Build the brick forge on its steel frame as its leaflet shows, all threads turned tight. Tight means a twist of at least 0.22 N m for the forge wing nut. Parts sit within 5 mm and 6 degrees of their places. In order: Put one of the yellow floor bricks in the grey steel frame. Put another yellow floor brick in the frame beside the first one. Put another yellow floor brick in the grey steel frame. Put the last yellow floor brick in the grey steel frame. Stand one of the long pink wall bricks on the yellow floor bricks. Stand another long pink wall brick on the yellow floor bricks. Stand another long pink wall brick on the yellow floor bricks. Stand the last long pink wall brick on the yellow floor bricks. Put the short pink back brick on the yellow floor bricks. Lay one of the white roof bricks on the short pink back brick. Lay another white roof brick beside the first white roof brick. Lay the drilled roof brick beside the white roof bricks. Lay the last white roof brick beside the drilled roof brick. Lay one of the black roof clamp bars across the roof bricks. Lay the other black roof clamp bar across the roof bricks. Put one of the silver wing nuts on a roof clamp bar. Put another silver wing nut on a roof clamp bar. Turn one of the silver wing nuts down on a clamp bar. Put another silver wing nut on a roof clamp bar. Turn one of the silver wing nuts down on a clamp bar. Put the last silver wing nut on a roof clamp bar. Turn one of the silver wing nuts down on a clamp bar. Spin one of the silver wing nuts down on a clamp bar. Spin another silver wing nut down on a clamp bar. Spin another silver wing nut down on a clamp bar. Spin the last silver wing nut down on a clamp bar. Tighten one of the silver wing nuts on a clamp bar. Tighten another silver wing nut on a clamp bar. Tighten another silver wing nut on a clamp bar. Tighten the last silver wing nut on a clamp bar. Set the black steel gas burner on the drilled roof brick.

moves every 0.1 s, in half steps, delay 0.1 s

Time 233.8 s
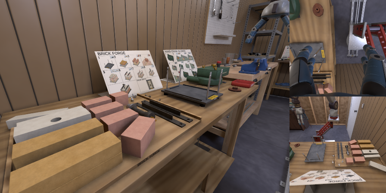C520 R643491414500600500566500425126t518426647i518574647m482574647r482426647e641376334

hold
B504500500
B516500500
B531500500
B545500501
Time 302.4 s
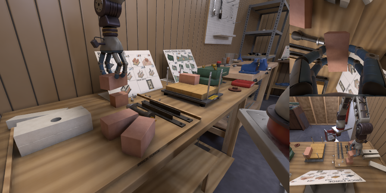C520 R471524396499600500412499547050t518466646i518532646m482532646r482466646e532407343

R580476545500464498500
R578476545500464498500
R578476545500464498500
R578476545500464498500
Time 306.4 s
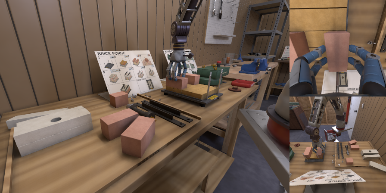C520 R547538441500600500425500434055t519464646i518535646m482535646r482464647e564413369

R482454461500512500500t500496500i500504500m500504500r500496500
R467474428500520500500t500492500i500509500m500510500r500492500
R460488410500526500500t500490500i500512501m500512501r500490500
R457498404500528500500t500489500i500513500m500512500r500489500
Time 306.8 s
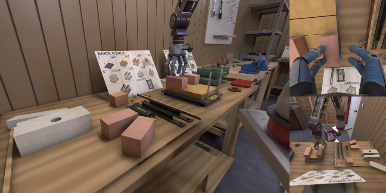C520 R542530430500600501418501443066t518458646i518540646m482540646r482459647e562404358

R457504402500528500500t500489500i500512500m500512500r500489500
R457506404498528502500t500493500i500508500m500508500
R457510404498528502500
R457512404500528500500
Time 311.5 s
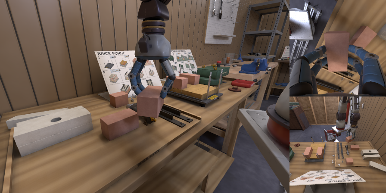C520 R509526346498600500403498523050t518466646i518532646m482532646r482466646e557387314

R568474578502478498500
R568474578502476498500
R568474578500476498500
R568474580500478498500
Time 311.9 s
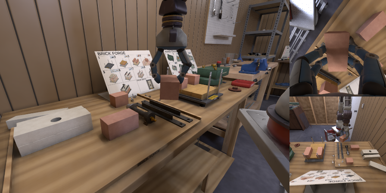C520 R524521363499600499400499506050t518466646i518532646m482532646r482466646e566385317

R568474580502478498500
R566474580502476498500
R568474580500476498500
R568474580500478498500
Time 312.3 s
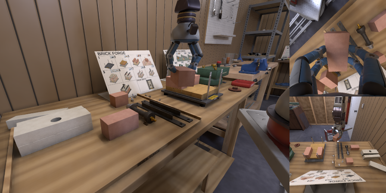C520 R539515380499600499401499489050t518466646i518532646m482532646r482466646e570386320

R568474580502478498500
R568474580502478498500
R568476582500478498500
R568476582500476498500
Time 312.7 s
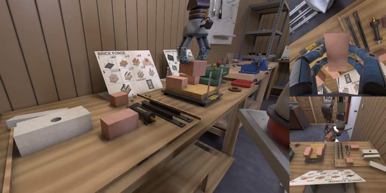C520 R554510397499600500404499473050t518466646i518532646m482532646r482466646e574387327

R568480580500476498500
R568488580502478500500
R568496582502478500500
R570498582500476498500
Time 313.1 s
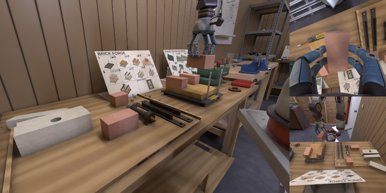C520 R570507415499600500410499456050t518466646i518532646m482532646r482466646e578391338

R570498580500476498500
R568498580500476498500
R564498577502478500500
R553498561502482500500
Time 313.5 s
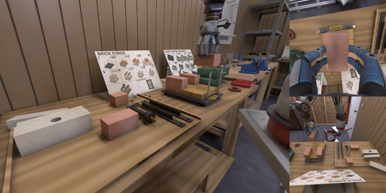C520 R585507433500600499420499440050t518466646i518532646m482532646r482466646e583398352

R540496543500488498500
R519498523500494498500
hold
hold
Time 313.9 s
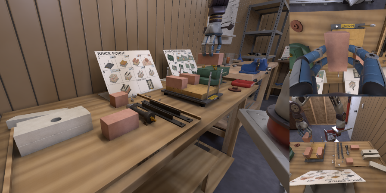C520 R592507441500600499425500434050t518466646i518532646m482532646r482466646e586401356

hold
hold
R502522498
R502550498500500502500
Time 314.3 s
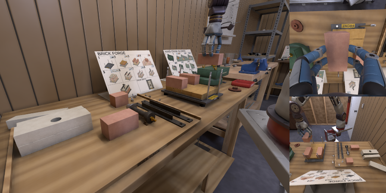C520 R592507441500600500425500434050t518466646i518532646m482532646r482466646e586401357

R502568500
R500572500
R500564500
R500550500
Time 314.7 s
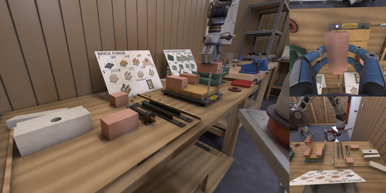C520 R592522440499600499425499434050t518466646i518532646m482532646r482466646e586406363

R500544500
R500542500
R500540500
R500538500
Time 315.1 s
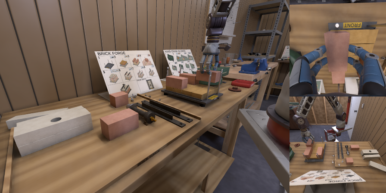C520 R592532440499600499425499434050t518466646i518532646m482532646r482466646e587410368

R500532500
R498524502
R498510502
hold
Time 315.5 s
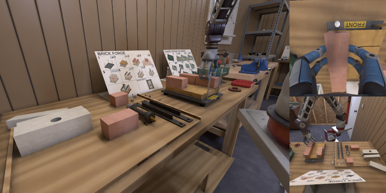C520 R592539441499600499425499434050t518466646i518532646m482532646r482466646e587412370

hold
R500502500t500522494i500468489m500467489r500533490
Rt500507499i500488498m500488498r500512498
R500500500t500499500i500500501m500500501r500500501
R500494500500498500500i500501500m500501500r500499500
R495472495500496500500
R484452485500494500500t500500499i500500499m500500499r500500499
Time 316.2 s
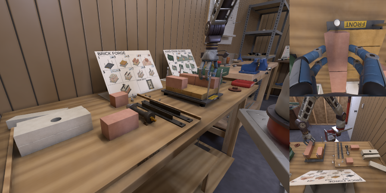C520 R592538441499600499425499434055t518464646i518535647m482535647r482463647e587411369

R457456465500484500500t500498500i500502500m500502500r500498500
R434474445500474500500t500493500i500507500m500508500r500494500
R421488435500468500500t500490501i500510500m500511500r500491500
R420496432500468500500t500489501i500512500m500512500r500489500
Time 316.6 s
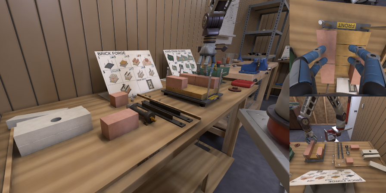C520 R581530432500600500436500424062t518460646i518538647m482538647r482460647e580403359

R420502432500468502500t500489500i500512500m500512500r500489500
R420500430500466502500t500491500i500510500m500510500r500491500
R418502432498466500500t500495500r500494500
R418502432500468500500
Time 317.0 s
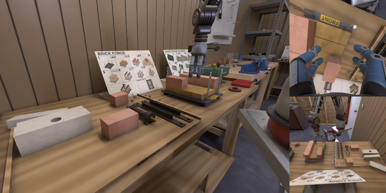C520 R563530417500600500457500410089t518447647i518552647m482552647r482448647e572398351

R420504432500468502500
R422506431500468502500i500501500
R420510432498468502500
R420510432498468500500
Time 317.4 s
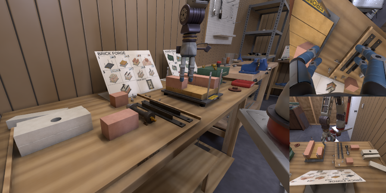C520 R545531402500600500480500402091t518446647i518553647m482554647r482446647e564395343

R419514434500468500500
R420514432500468502500
R420512432500466502500
R420512432500466502500
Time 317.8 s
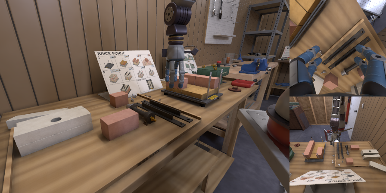C520 R527534387500600500505500400092t518446647i518554647m482554647r482446647e555394338

R422514433500468502500
R421514435500468500500
R419512434500468500500
R419512434498468502500
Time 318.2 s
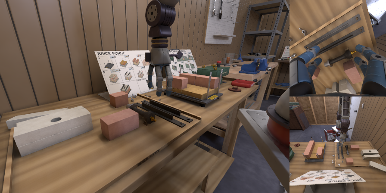C520 R510537372500600501530501404092t518446647i518554647m482554647r482446647e545395332

R419512434498468502500
R419514434500468500500
R420514432500468500500
R423512437500470502500
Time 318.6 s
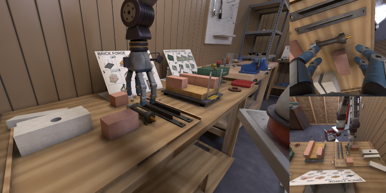C520 R492540358501600501552500415092t518446647i518554647m482554647r482446647e534398327

R439510450500476502500
R457506465498482502500
R479504480
R493502495500498500500
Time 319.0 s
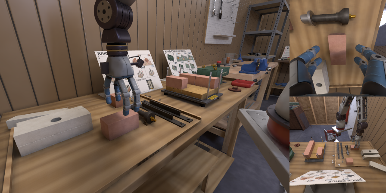C520 R480541347500600500566500424092t518446647i518554647m482554647r482446647e528400323

hold
hold
R502516500t500502500i500498500m500499500r500501500
R500532500498498502500t500506500i500495500m500495500r500505500
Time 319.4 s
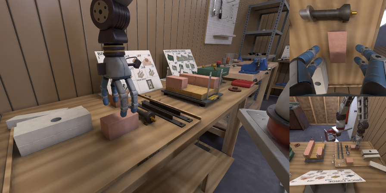C520 R479542347500600501565500424092t518446647i518554647m482554647r482446647e527401323

R498540500t500509500i500492500m500492500r500508500
R500538500t500510500i500490500m500490500r500511500
R500528500t500507500i500489500m500489500r500511500
R500514500t500505500i500488500m500489500r500511500
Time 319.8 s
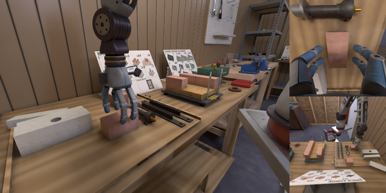C520 R479550347500600499566500425072t518456647i518545647m482545647r482455647e522405326

Rt500504500i500488500m500488500r500511500
Rt500505500i500489500m500489500r500511500
Rt500508500i500499500m500495500r500505500
Rt500510500i500501500m500501500r500500499
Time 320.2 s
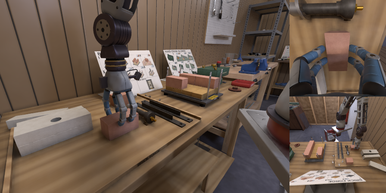C520 R479551347499600500566500425056t518462647i518534647m482534647r482464647e522405326

Rt500501500
Rt500509498i500481496m500481496r500517497
Rt500520494i500465489m500465489r500532491
Rt500529489i500455481m500455481r500543483
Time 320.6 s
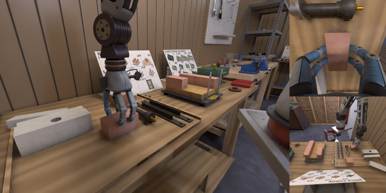C520 R479551347499600500566500425051t518466647i518533647m482533647r482466646e522405326

R500496502t500529490i500457482m500457482
R500472500
R504444503500502500500
R518424515500510500500
R536418530500518500500
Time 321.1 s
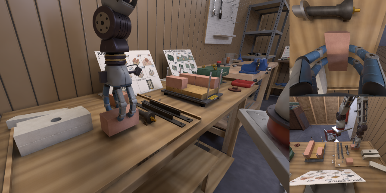C520 R480543348499600500565500424050t518467646i518533646m482533647r482466646e529400324

R554432543500526500500
R566456553500534498500
R572472558500538498500
R572472558500538500500
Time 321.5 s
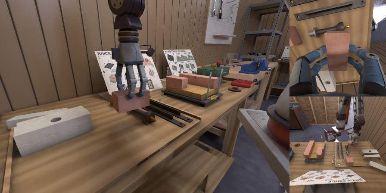C520 R493531358499600500547500412050t518467646i518533646m482533647r482466646e543393324

R572472558500538500500
R571472560500538498500
R571472560500536498500
R570472558502536498500
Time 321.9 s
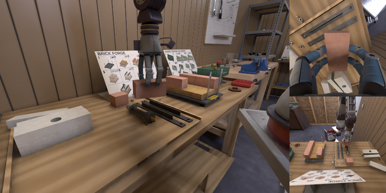C520 R508525371499600499520499402050t518467646i518533646m482533647r482466646e554390326

R570472558502538498500
R569472560500538498500
R571472560500536498500
R572472558500536498500
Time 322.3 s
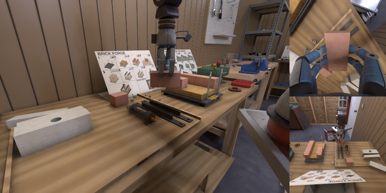C520 R524519384499600500492500400050t518467646i518533646m482533647r482466646e562389328

R572472558500538500500
R569472560502538500500
R569472560502538498500
R569470560500536498500
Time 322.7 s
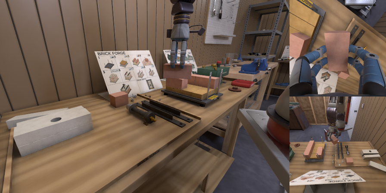C520 R540513397499600500464500407050t518467646i518533646m482533647r482466646e568388330

R571472560500536498500
R572474558500538498500
R570480558500538498500
R566486555502534500500
